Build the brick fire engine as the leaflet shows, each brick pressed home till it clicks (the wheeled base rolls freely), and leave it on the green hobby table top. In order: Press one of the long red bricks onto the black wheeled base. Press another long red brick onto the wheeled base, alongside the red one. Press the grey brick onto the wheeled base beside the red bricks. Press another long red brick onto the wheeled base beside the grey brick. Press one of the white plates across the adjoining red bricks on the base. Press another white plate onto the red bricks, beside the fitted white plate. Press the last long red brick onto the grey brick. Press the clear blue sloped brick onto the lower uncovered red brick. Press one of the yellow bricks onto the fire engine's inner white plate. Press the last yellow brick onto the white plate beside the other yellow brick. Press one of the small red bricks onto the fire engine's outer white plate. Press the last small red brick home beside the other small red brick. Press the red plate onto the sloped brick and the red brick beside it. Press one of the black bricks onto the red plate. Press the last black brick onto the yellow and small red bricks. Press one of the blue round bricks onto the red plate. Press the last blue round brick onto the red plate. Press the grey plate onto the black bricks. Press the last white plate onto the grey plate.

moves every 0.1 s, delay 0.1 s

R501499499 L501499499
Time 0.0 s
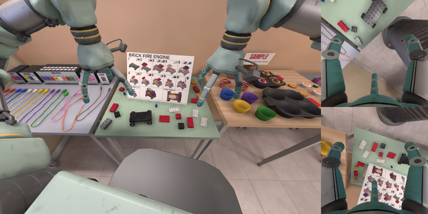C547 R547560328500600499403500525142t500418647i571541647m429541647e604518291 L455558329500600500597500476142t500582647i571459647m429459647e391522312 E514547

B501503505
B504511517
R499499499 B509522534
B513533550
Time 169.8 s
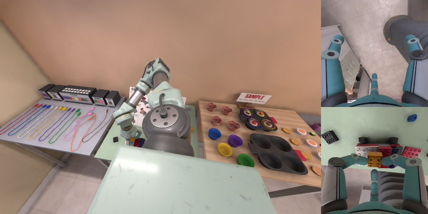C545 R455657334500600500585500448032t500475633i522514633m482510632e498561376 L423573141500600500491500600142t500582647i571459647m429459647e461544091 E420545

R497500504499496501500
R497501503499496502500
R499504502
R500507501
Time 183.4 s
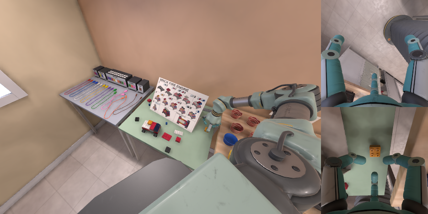C545 R589668364500600500549500413043t500470632i525515633m474515632e615560321 L381573231500600500570500572142t500582647i571459647m429459647e369544169 E469545

R500508500
hold
R500500499
hold
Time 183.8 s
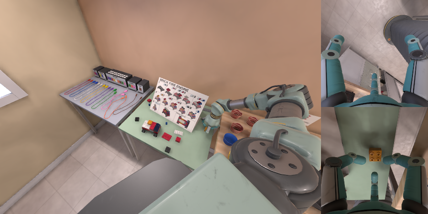C545 R589671364500600500549500413043t500470632i525515633m474515632e613561322 L381573231500600500570500572142t500582647i571459647m429459647e369544169 E469545

hold
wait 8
R500501500
R501503500
R502508500
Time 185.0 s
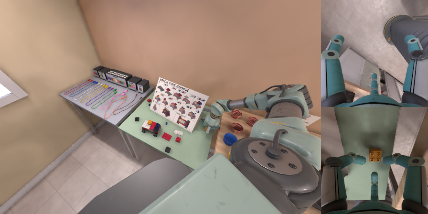C545 R589672364500600500549500413043t500470632i525515633m474515632e613561323 L381573231500600500570500572142t500582647i571459647m429459647e369544169 E469545

R503512500
R502512500
R501509500t500501500i496498500m503498500
R500505499t500509500m508495500
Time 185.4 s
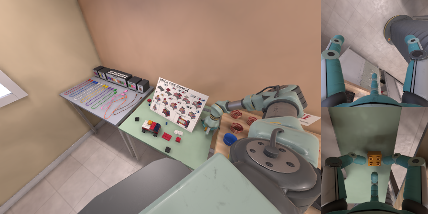C545 R590676365500600500549500413042t500471632i525514633m475515632e611563324 L381573231500600500570500572142t500582647i571459647m429459647e369544169 E469545

Rt500506500i495497499m504498500
Rt500504500i495497500m504498500
Rt500499499i498498499m501500500
Rt500500499i497498498m501499499
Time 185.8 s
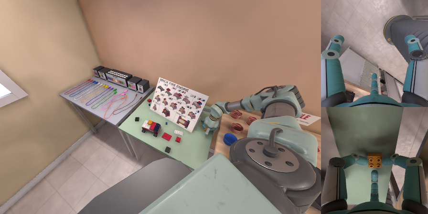C545 R590676365500600500549500413033t500475633i522513634m480512632e611563325 L381573231500600500570500572142t500582647i571459647m429459647e369544169 E469545

R499498498i498498498m501499499
R496493495t500503499i498498499m502499499
R491485488501499500500
R483472475500498500500
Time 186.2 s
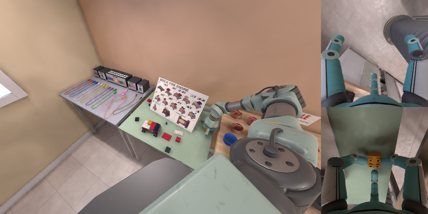C545 R589675363500600500549500413032t500474633i521514633m482511631e612563323 L381573231500600500570500572142t500582647i571459647m429459647e369544168 E469545

R475460463
R467451459500498501500
R461447463500498500500
R451448474500497500500
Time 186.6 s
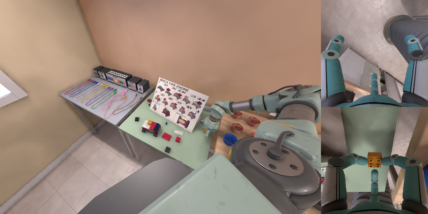C545 R579661351500600500551500414032t500475633i521514633m482511631e619557315 L381573231500600500570500572142t500582647i571459647m429459647e369544169 E469545

R441452485500497500500t500502499i498496498
R432462496500497500500
R427474503499497500500e465503544
R425486507499497500500e452503553
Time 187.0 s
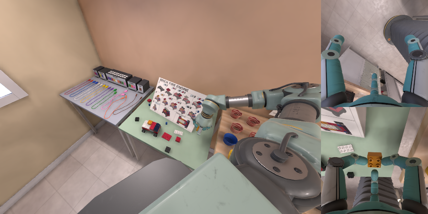C545 R558647349500600501554501416032t500474633i521513633m482511631e615557321 L381573231500600500570500572142t500582647i571459647m429459647e369544169 E469545

R425494509
R425497510500498501500
R426498511500498501500
R425498512500497501500
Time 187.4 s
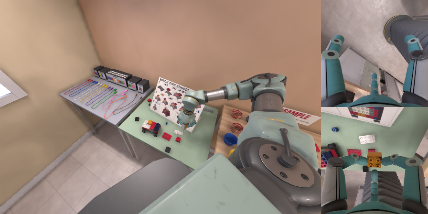C545 R533645352500600500556500417032t500474633i521513633m482511631e596558338 L382573231500600500570500572142t500582647i571459647m429459647e369544169 E469545

R425499513500497500500
R425499513500497500500
R426499513500497500500
R426500513500497501500e426503520
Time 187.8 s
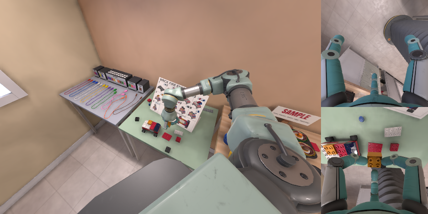C545 R507645357500600500559500419032t500474633i521513633m482511631e572560349 L382573231500600500570500572142t500582647i571459647m429459647e369544169 E469545

R427502512500497501500e425504515
R432506512e430508509
R440512510501498501500
R456518507
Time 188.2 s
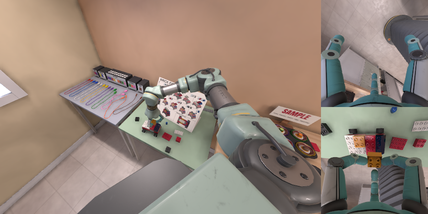C545 R484648361500600499561499421032t500474633i521513633m482511631e549562353 L382573231500600500570500572142t500582647i571459647m429459647e370544168 E469545

R470520505
R486519502500499500500
R495512501
R501507500
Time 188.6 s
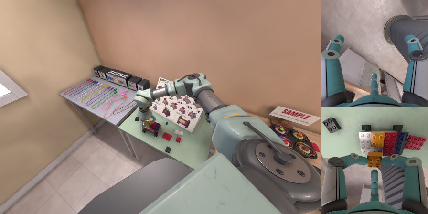C545 R476654362500600499563499422032t500474633i521513633m482511631e540567352 L382573230500600500570500572142t500582647i571459647m429459647e370544168 E469545

hold
hold
hold
hold
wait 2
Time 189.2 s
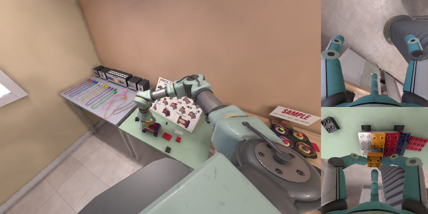C545 R476655362500600500563500422032t500474633i521513633m482511631e540568352 L382573230500600500570500572142t500582647i571459647m429459647e370544168 E469545

R502499500
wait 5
R506498501500498502500
R509497501499497503500
R509497501499497503500
R505498500
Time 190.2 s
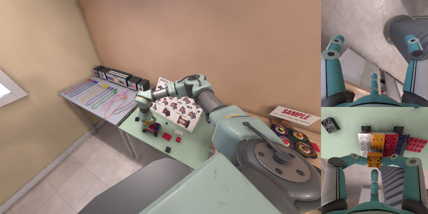C545 R477655363498600499564501423032t500474633i521513633m482511631e543568352 L382573230500600500570500572142t500582647i571459647m429459647e370544168 E469545

hold
hold
hold
hold
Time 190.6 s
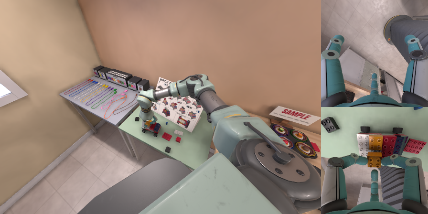C545 R478655363497600499565501424032t500474633i521513633m482511631e543568352 L382573231500600500570500572142t500582647i571459647m429459647e369544168 E469545

hold
hold
R502501500500499500500
R502504500
R502509500499499499500
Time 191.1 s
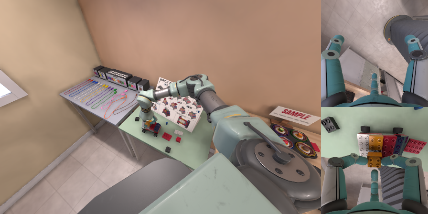C545 R478655363497600499566501424032t500474633i521513633m482511631e543568352 L382573230500600500570500572142t500582647i571459647m429459647e369544168 E469545

R502512499
R502511499
R502508499
R502505500
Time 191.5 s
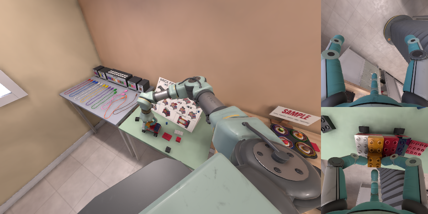C545 R478659363498600498566499425032t500474633i521513633m482511631e542571352 L382573230500600500570500572142t500582647i571459647m429459647e370544168 E469545

hold
R502502500
R502502500
hold
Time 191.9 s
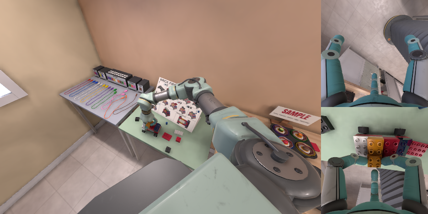C545 R478660363498600498566499425032t500474633i521513633m482511631e542571352 L382573230500600500570500572142t500582647i571459647m429459647e370544168 E469545

hold
R501500499
hold
hold
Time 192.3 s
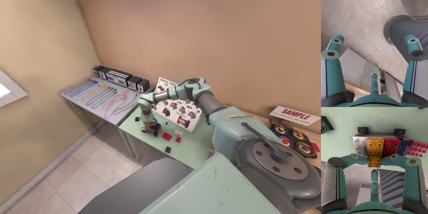C545 R478661363498600498566500425032t500474633i521513633m482511631e542572352 L382573231500600500570500572142t500582647i571459647m429459647e370544168 E469545

hold
Rt500502499i499498499
Rt500501500i500499500
R501499499t500499500i501500500m499500500
Rt500497500i502501500m498501500
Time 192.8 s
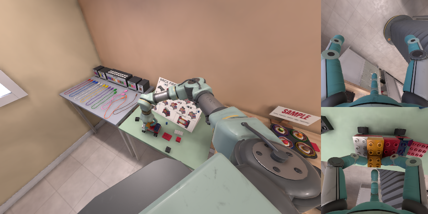C545 R478661363498600498566499425032t500474633i522513633m482511631e542572352 L382573231500600500570500572142t500582647i571459647m429459647e369544168 E469545

Rt500496500i503502500m497502500
Rt500498500i502501500m496503500
Rm496502501
Rt500501500
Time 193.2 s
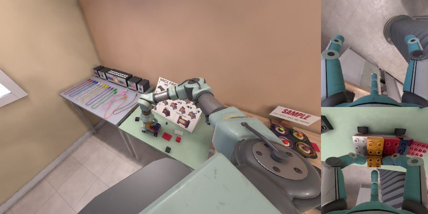C545 R478661363498600498566499425039t500471633i524514633m479513631e542572351 L382573230500600500570500572142t500582647i571459647m429459647e370544168 E469545

R502498500m498501501
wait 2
R501496500
R501494500
R501492500
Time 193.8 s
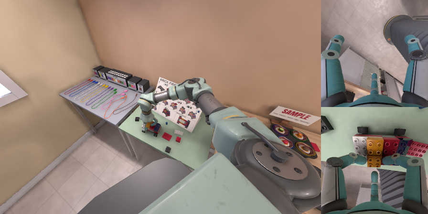C545 R478660363498600498566499425040t500472633i524514633m476514632e542571352 L382573230500600500570500572142t500582647i571459647m429459647e369544168 E469545

R501492499t500505500i497498500m503498500
R502493499t500513500i490494500m510494500
R502496500i490494500m510494500
R502498501501500500500t500510500i490494500m510494500
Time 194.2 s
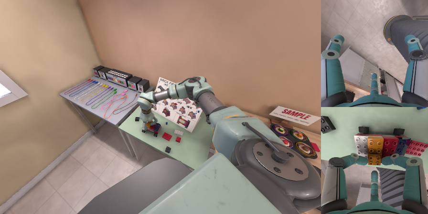C545 R478658363498600498566499425026t500480633i519511633m482511633e543570352 L382573230500600500570500572142t500582647i571459647m429459647e370544168 E469545

R502499502t500507500i495497500m504497500
R502499502t500502500i495497500m504497500
R502498502501500499500t500499499i499499499m501499499
R503499502t500502498i495497497m505497497
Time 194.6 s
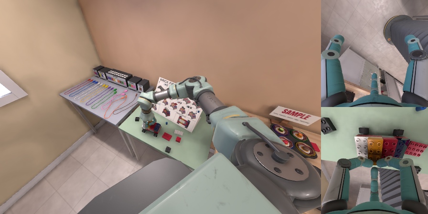C545 R478658364498600499566500425010t500487633i511507633m489506633e543570352 L382573230500600500570500572142t500582647i571459647m429459647e370544168 E469545

R503499502501500499500t500502500i499499500m502499500
Rt500502499i497498499m503499499
R502499501t500505497i494496496m506497496
R501500500t500500501i501500501m499501501
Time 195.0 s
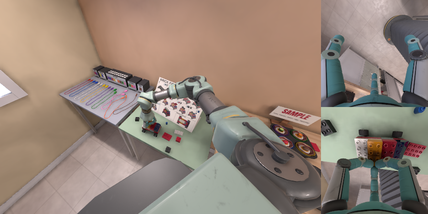C545 R479658364500600499566500425004t500489632i508505632m492505631e542570352 L382573230500600500570500572142t500582647i571459647m429459647e370544168 E469545

R501502500
R501507500i502502502
R502511500t500499500
R502514499
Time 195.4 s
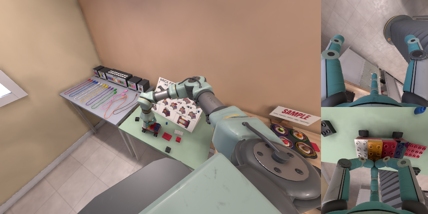C545 R479659365499600500566500425005t500490632i509505632m491505632e542571352 L382573231500600500570500572142t500582647i571459647m429459647e369544168 E469545

R503517498t500499501i501501501
R502517499
R503518498
Rt500499502i501500502m500500502
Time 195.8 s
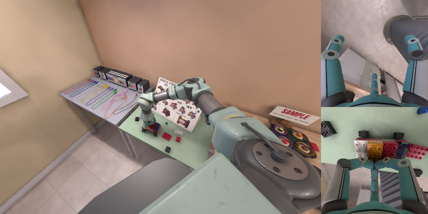C545 R478661366499600501566501425003t500490630i508505630m492505630e541572353 L382573231500600500570500572142t500582647i571459647m429459647e369544170 E469545

Rt500501501i498498500m502498500
Rt500503500i495497498m505497498
Rt500504499i494496497m506496497
hold
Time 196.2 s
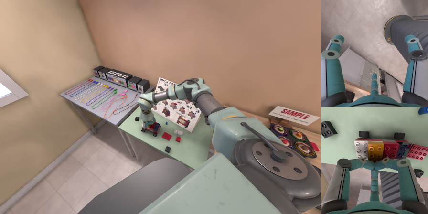C545 R478661367498600500566501425000t500492628i506504628m493505628e541572353 L382573231500600500570500572142t500582647i571459647m429459647e369544170 E469545

R506514497i494497498
R506508497
R506502497
R505499497
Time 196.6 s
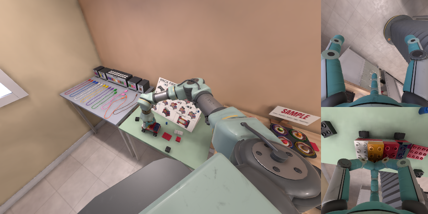C545 R478661366499600500566501425000t500492628i506503628m493504628e541572353 L382573231500600500570500572142t500582647i571459647m429459647e369544170 E469545

R503497498
R502493498t500498500i500500499m501500499
R502488498t500489503i509506503m491505502
R502485498t500483503i515510504m485509503
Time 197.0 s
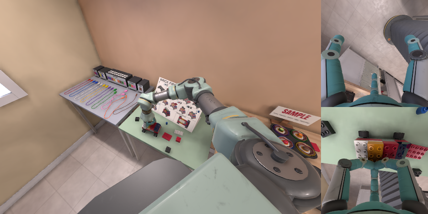C545 R479660365499600500566500425001t500490630i507503629m493504629e542570352 L382573231500600500570500572142t500582647i571459647m429459647e370544168 E469545

R502485499i514509503m486508503
R501486500t500492501
R501488500
R501492500m498501500
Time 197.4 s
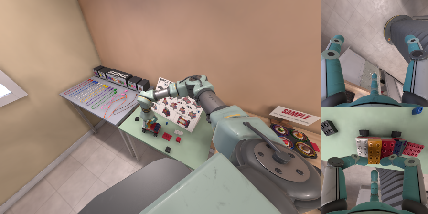C545 R479655365499600500566500425034t500475633i521513632m479512632e543568352 L382573230500600500570500572142t500582647i571459647m429459647e369544169 E469545

Ri501500500
hold
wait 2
R507498497t500496500i504502500m496502500
R514498493
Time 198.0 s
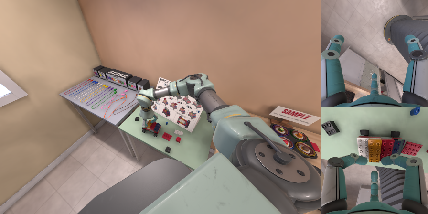C545 R479654365500600500566500425036t500474633i522513632m477513632e543567352 L382573230500600500570500572142t500582647i571459647m429459647e369544168 E469545

R528499487501501500500
R541499481500502500500m499501500
R554501474500503500500
R563503470500504500500
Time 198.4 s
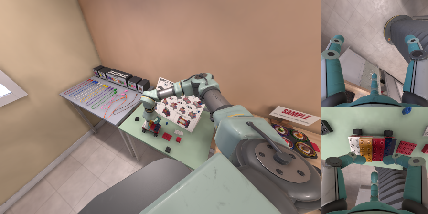C545 R488654360500600500565500424044t500470633i526515632m474515633e555566352 L382573230500600500570500572142t500582647i571459647m429459647e370544168 E469545

R567509468500504500500
R568516468500504500500
R567524468499504500500
R564530469
